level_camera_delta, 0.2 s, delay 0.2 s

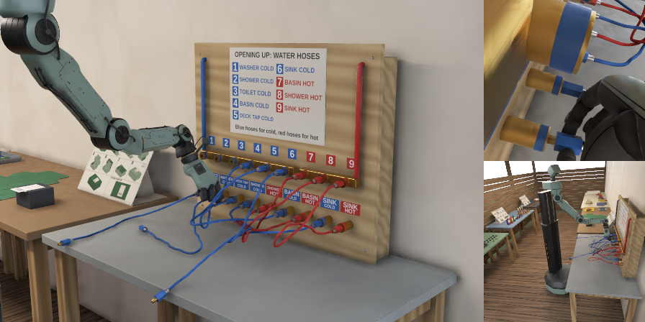R -114 586 2147, 10 93 36, 58 24 -78, 0, tips 20 45 128, 27 75 129, 8 54 76, -14 52 67. Base. Camera 683, 0 20 98, 100 1 0

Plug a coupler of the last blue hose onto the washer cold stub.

R505499511503506497499t505522486i501479489m500500500r500500500 B500500500
